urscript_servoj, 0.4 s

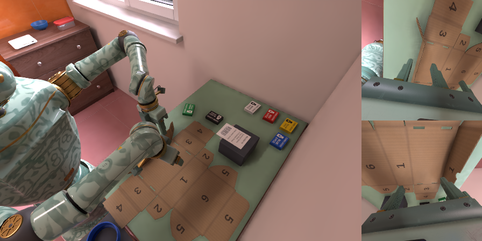R joints 117 0 -90 65 -104 88 -37, 608 106 110, 8 34 -94, -97 24 1, 92. L joints 135 50 -108 114 128 -93 156, 534 210 113, 15 -7 -99, 90 -40 17, 46. Torso joints 148. Base. Camera 775 -197 686, -22 62 -75, 96 27 -6
servoj([2.0375, 0.0008, -1.5682, 1.1327, -1.8187, 1.5306, -0.6451]) # right
rq_move(41) # right
servoj([2.3605, 0.8717, -1.8857, 1.9961, 2.2373, -1.6264, 2.7168]) # left
rq_move(148) # left
set_torso([0.148])
set_base([0.000, 0.000, 0.0000])

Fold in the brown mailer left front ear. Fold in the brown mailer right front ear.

servoj([2.1331, 0.1040, -1.6158, 1.5986, -1.8841, 1.6717, -0.1046]) # right
rq_move(92) # right
servoj([2.3723, 0.9263, -1.9460, 1.8573, 2.3503, -1.7541, 2.6580]) # left
rq_move(132) # left
set_base([0.000, 0.000, -0.0001])
